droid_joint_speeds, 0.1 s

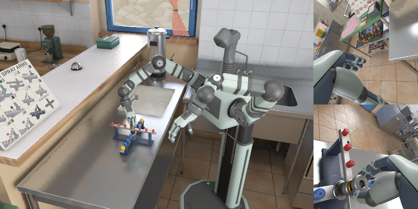R joints 127 22 -3 77 -43 -52 -74, 533 -228 125, -1 0 -100, 1 100 0, 26, tips 13 19 105, 20 57 106, 5 59 105, -8 34 54. L joints 167 39 38 103 60 -24 -34, 494 268 354, 0 0 -100, -100 0 0, 81, tips 13 10 103, 18 -89 104, 3 -89 105, -11 -90 102. Torso joints 730. Base. Camera 975 1039 1005, -38 -79 -49, -90 43 0

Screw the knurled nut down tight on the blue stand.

[0.66, -0.18, -0.23, 1.20, 0.81, 1.65, 0.95, 0.87, -0.001, 0.010, 0.000, 0.001, -0.011, -0.001, 0.000, -0.011, -0.001, 0.000, 0.000, 0.000, -0.01, -0.01, 0.00, -0.01, 0.00, 0.00, 0.00, 0.00, 0.000, 0.000, 0.000, 0.000, 0.000, 0.000, 0.000, 0.000, 0.000, 0.000, 0.000, 0.000, -0.001, 0.000, 0.000, 0.00]
